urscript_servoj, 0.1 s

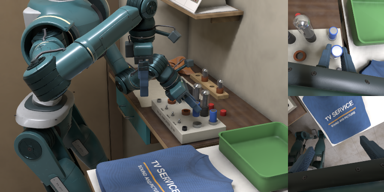R joints 103 76 -73 121 -70 113 -140, 330 -330 1119, 0 1 -100, 16 -99 -1, 110. L joints 31 -11 -51 98 -21 -104 53, 480 -44 919, 66 12 -74, 16 -99 -2, 23. Torso joints 400. Base. Camera 457 -1409 1567, -10 91 -41, 99 11 -1
servoj([1.8036, 1.3344, -1.2763, 2.1143, -1.2296, 1.9715, -2.4449]) # right
rq_move(0) # right
servoj([0.5325, -0.1870, -0.8929, 1.7116, -0.3580, -1.8167, 0.9261]) # left
rq_move(201) # left
set_torso([0.400])
set_base([0.000, 0.000, 0.0000])

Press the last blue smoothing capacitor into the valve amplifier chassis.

servoj([0.5329, -0.1911, -0.8918, 1.6953, -0.3564, -1.7993, 0.9307]) # left
rq_move(255) # left
